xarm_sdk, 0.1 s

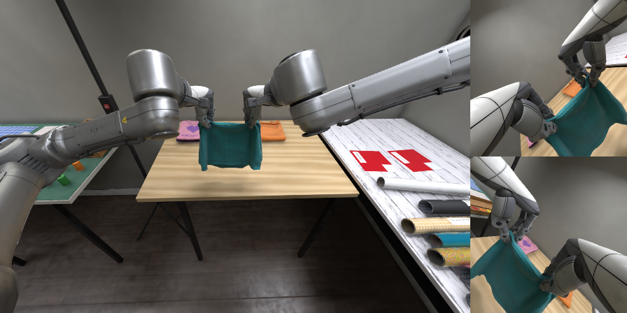R 608 -60 302, 26 9 -96, 91 32 27, 1, tips 16 38 136, 22 55 136, 7 57 136, -12 52 131. L 608 65 303, 26 -9 -96, -91 31 -28, 1, tips 17 -39 135, 23 -56 136, 8 -57 136, -11 -52 132. Base. Camera 141 -2 560, 76 -2 -65, -3 -100 0
right.set_servo_cartesian([608.5, -59.6, 301.9, 164.1, 0.3, 109.3])
right.set_gripper_position(11)
right.move_thumb(16.3, 38.0, 135.6)
right.move_index(21.5, 54.6, 135.6)
right.move_middle(6.5, 56.5, 135.6)
right.move_ring(-11.6, 51.5, 131.1)
left.set_servo_cartesian([608.5, 65.1, 302.5, -164.0, 0.0, -108.8])
left.set_gripper_position(10)
left.move_thumb(16.7, -39.4, 134.6)
left.move_index(23.2, -56.4, 136.1)
left.move_middle(7.8, -57.3, 136.3)
left.move_ring(-11.4, -52.2, 132.0)
base.move(0.0, 0.0, 0.0)

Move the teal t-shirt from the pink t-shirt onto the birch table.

right.set_servo_cartesian([606.7, -59.6, 298.1, 164.2, 0.3, 109.2])
right.set_gripper_position(0)
right.move_thumb(19.7, 66.8, 124.5)
right.move_index(21.1, 38.3, 128.6)
right.move_middle(5.7, 49.3, 132.1)
right.move_ring(-11.5, 51.7, 131.2)
left.set_servo_cartesian([606.7, 65.2, 298.6, -164.1, 0.0, -108.8])
left.set_gripper_position(0)
left.move_thumb(19.7, -64.1, 124.5)
left.move_index(21.5, -41.0, 129.7)
left.move_middle(6.4, -48.6, 131.9)
left.move_ring(-11.3, -51.9, 131.0)
base.move(-0.1, 0.0, 0.0)
